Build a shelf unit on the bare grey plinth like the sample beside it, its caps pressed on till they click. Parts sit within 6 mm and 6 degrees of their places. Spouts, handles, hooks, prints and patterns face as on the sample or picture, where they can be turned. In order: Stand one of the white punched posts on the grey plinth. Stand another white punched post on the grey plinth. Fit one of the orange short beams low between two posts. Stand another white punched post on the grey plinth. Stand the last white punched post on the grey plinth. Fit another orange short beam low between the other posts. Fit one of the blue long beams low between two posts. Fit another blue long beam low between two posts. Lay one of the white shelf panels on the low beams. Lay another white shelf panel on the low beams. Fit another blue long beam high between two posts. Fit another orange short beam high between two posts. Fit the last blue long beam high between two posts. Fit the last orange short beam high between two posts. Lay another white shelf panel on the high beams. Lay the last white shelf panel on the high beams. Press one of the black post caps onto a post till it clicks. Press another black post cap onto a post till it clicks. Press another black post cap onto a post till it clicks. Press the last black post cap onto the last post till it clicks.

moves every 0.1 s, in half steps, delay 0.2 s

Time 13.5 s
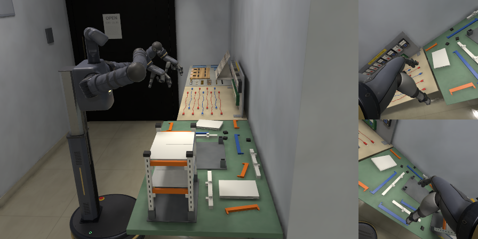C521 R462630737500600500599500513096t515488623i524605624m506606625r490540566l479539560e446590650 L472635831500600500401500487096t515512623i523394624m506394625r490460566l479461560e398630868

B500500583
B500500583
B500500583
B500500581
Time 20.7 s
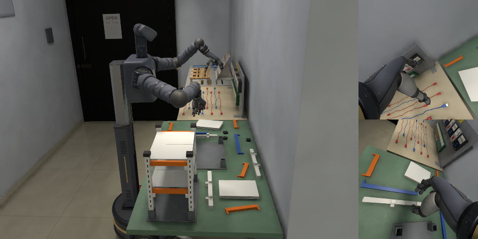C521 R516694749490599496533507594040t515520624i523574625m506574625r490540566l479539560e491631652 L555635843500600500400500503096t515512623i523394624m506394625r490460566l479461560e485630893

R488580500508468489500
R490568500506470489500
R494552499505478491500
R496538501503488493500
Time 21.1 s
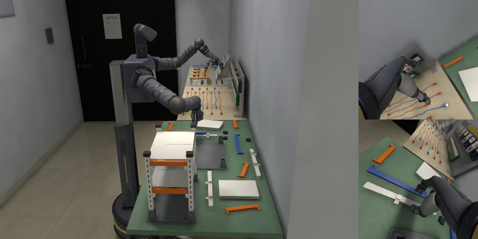C521 R513710749498600499512501599040t515520624i523574625m506574625r490540566l479539560e489639653 L555635843500600500400500503096t515512623i523394624m506394625r490460566l479461560e485630893

R500526500502494498500
R500518498500498500500
R500510500
hold
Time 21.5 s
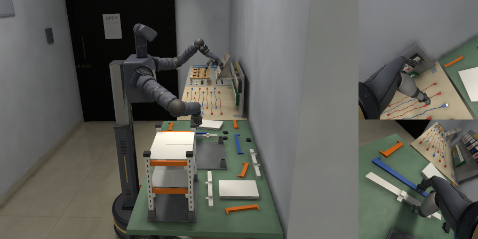C521 R513716749500600500508500600040t515520624i523574625m506574625r490540566l479539560e489642654 L555635843500600500400500503096t515512623i523394624m506394625r490460566l479461560e485630893

hold
hold
R500510500
R500522500
R498534502
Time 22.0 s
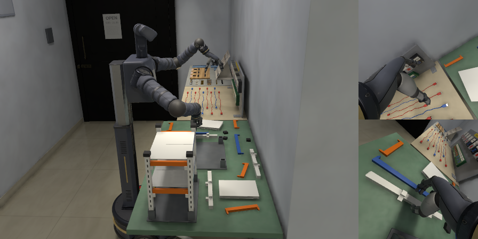C521 R513716749500600500508500600040t515520624i523574625m506574625r490540566l479539560e489643654 L555635843500600500400500503096t515512623i523394624m506394625r490460566l479461560e485630893

R500538502e506510509
R500530500e503508508
R502518498500500498500
hold
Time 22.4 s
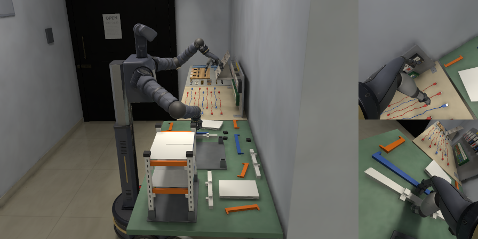C521 R513723750500600500508500600040t515520624i523574625m506574625r490540566l479539560e490645656 L555635843500600500400500503096t515512623i523394624m506394625r490460566l479461560e485630893

hold
hold
Rt500504500i500496500m500496500
Rt500512500i500488500m500488500
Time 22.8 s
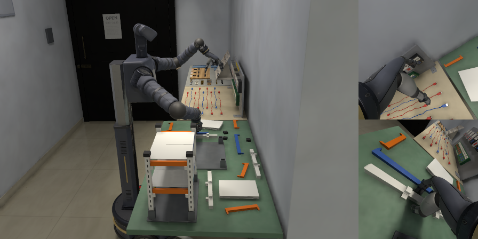C521 R513725750500600500508500600040t515520624i523574625m506574625r490540566l479539560e489646656 L555635843500600500400500503096t515512623i523394624m506394625r490460566l479461560e485630893

Rm500488500
Rt500510500i500489500
Rt500503500i500495500m500494500
Rt500501499i500499499m500498499
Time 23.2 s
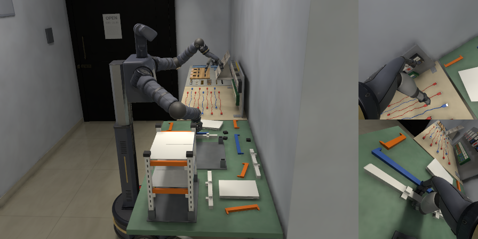C521 R513725750500600500508500600018t515530624i524563626m506563626r490540566l479539560e489646656 L555635843500600500400500503096t515512623i523394624m506394625r490460566l479461560e485630893

Rt501508497i499497498m500496497r500501498l500500498
Rt501515495i499494498m500494497r500500497l500500497
Rt501516495i499493498m500493497r500500497
Ri499492498m500492497r500500497l501500497
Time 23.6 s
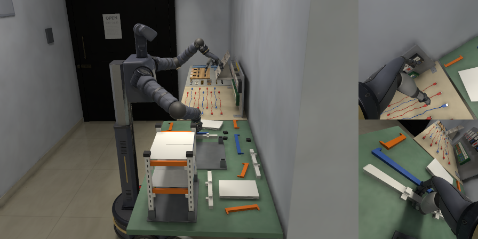C521 R513725749500600500508500600016t515531624i524562625m506562625r490540564l479539558e489646656 L555635843500600500400500503096t515512623i523394624m506394625r490460566l479461560e485630893

Rr500500497
Rm499492497r500500497l501501498
Rt502516495r500500497l500500498
hold
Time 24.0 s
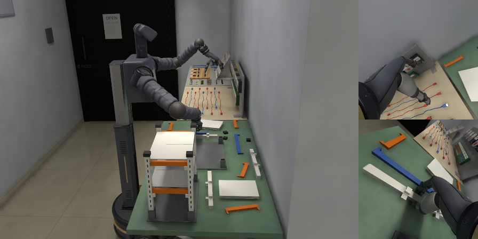C521 R513725749500600500508500600015t515531624i524561625m507561625r490540561l479540555e489646656 L555635843500600500400500503096t515512623i523394624m506394625r490460566l479461560e485630893

R500496502r500501497l500500498
R500494502
R500486500
R504478497r499501499l500501499
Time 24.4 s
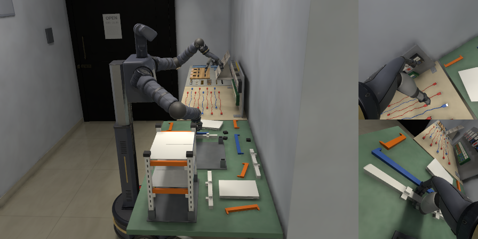C521 R513724750500600500508500600015t515531624i524561625m506561625r490541557l479540552e489646656 L555635843500600500400500503096t515512623i523394624m506394625r490460566l479461560e485630893

R509466494500500498500
R515458490499498494500
R518456485499498482500r500502499l500501499
R522456486499498470500
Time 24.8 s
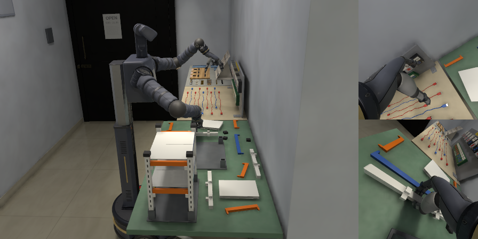C521 R516716748504600500507500600015t516531624i524561625m506561625r490542557l478541552e489643654 L555635843500600500400500503096t515512623i523394624m506394625r490460566l479461560e485630893

R526456484501500465500
R530452483502502463500
R532450483502502463500
R532450483502504463500
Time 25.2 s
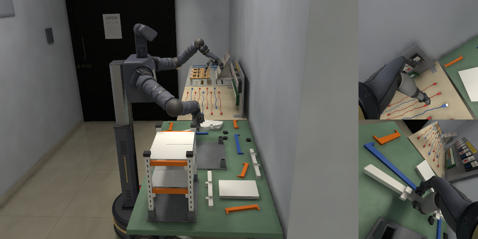C521 R522708745527596500507498600015t516531624i524561625m506561625r490543556l478542551e484640649 L555635843500600500400500503096t515512623i523394624m506394625r490460566l479461560e485630893

R534450482504506463500
R533452480502506463500
R531454481502506463500
R530458483502508461500
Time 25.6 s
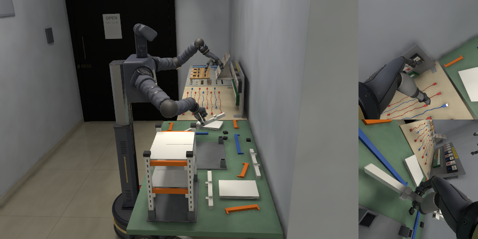C521 R530697741552585500510494599015t516531624i524561625m506561625r490543556l478542551e477639644 L555635843500600500400500503096t515512623i523394624m506394625r490460566l479461560e485630893

R527462481500508462500
R523464482498508464500
R523466480498508462500
R523466480496506462500
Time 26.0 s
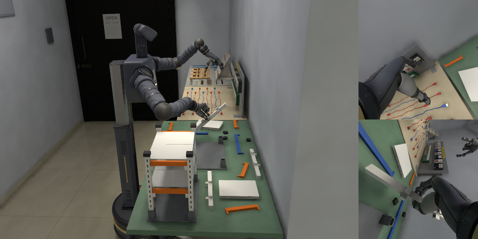C521 R537688737573568497513490599015t516531624i524561625m506561625r490543556l478542551e470643642 L555635843500600500400500503096t515512623i523394624m506394625r490460566l479461560e485630893

R521468480494504462500t500515495
R521470480494504462500
R519474479494504462500e477514498
R519476479490502463500
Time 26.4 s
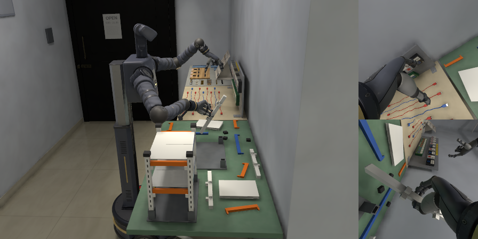C521 R543680732589545492514490598015t516531624i524561625m506561625r490543556l478542551e464647641 L555635843500600500400500503096t515512623i523394624m506394625r490460566l479461560e485630893

R519480481488498463500
R517482481488496463500
R513486482488496465500
R514488484487494470500
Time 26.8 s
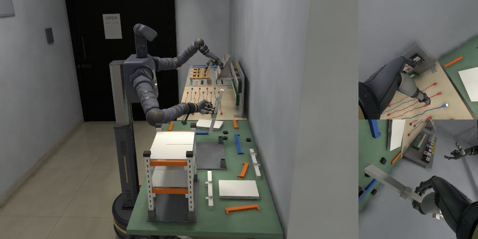C521 R547675728598519490512494599015t516531624i524561625m506561625r490543556l478542551e459649640 L555635843500600500400500503096t515512623i523394624m506394625r490460566l479461560e485630893

R513492482490494477500
R515494477494496485500
R516496475497498492500
R518496475
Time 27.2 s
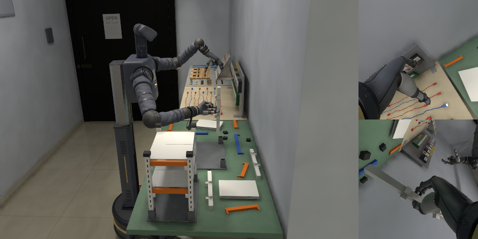C521 R550672723600501493507500600015t516531624i524561625m506561625r490543556l478542551e455651640 L555635843500600500400500503096t515512623i523394624m506394625r490460566l479461560e485630893

R512502484
R505506493
hold
hold
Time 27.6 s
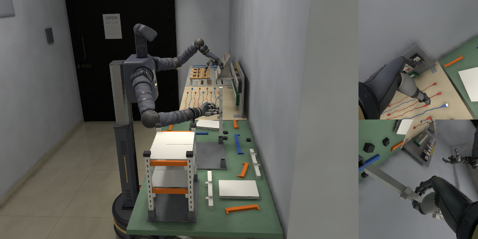C521 R553673720600500493507500600015t516531624i524561625m506561625r490543556l478542551e454651639 L555635843500600500400500503096t515512623i523394624m506394625r490460566l479461560e485630893

hold
R498500500
hold
R498502500498500500500
R498504500496498501500
R498508500
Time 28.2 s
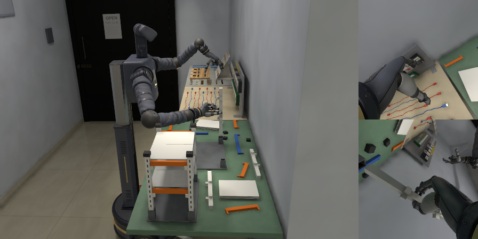C521 R553673720600500493507500600015t516531624i524561625m506561625r490543556l478542551e454651639 L555635843500600500400500503096t515512623i523394624m506394625r490460566l479461560e485630893

R498512498498498500500
R498514500498498500500
R500514500
R500510500
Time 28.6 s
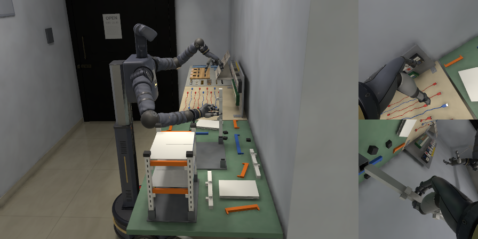C521 R552676720600501495505502600015t516531624i524561625m506561625r490543556l478542551e453651640 L555635843500600500400500503096t515512623i523394624m506394625r490460566l479461560e485630893

R500508500
hold
hold
hold
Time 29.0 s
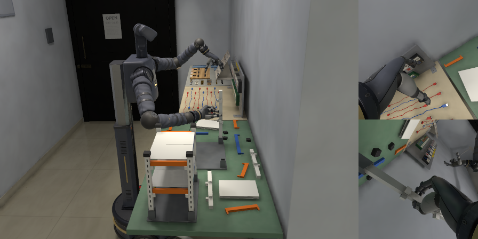C521 R552678720600501495505502600015t516531624i524561625m506561625r490543556l478542551e453653640 L555635843500600500400500503096t515512623i523394624m506394625r490460566l479461560e485630893

R500506500
R500514500
R500524500
R500528500e501510506
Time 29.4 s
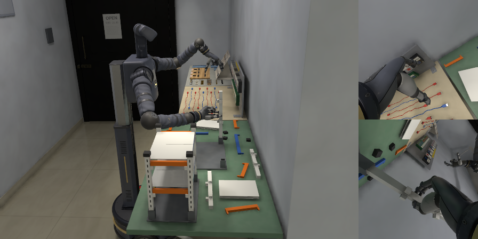C521 R552679720600501495505502600015t516531624i524561625m506561625r490543556l478542551e453654641 L555635843500600500400500503096t515512623i523394624m506394625r490460566l479461560e485630893

R498530500
R498528498t500515496i499491497m500493498
R498522500
R500510500
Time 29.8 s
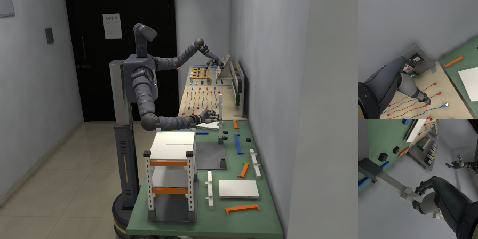C521 R552686720600501495505502600015t516531624i524561625m506561625r490543556l478542551e453656642 L555635843500600500400500503096t515512623i523394624m506394625r490460566l479461560e485630893

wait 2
R500500500
hold
Rt500512497i498494498m500495498
Rt500504499i499498499m500498499
Rt500499500i500501500m500501500
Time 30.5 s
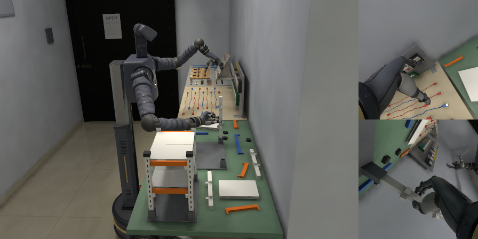C521 R552687720600501495505502600015t515531624i524561625m506561626r490543556l478542551e453657643 L555635843500600500400500503096t515512623i523394624m506394625r490460566l479461560e485630893

Rt500498500i501502500m500502500
Rt500497500i501503500m500503500
Rt500496500i500504500m500504500
Rt500490500i500511500m500511500r500498504l500499504
